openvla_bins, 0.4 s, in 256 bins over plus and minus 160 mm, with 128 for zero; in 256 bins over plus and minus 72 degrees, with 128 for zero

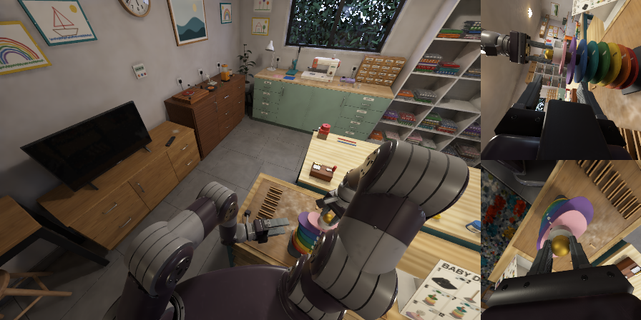R 347 226 628, -1 73 69, -38 -64 67, 35. L 175 270 651, 99 -10 11, -1 73 68, 70. Base. Camera 946, 0 -72 -69

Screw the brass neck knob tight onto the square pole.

128 128 128 128 128 128 167 128 128 128 128 128 128 189 128 128 128
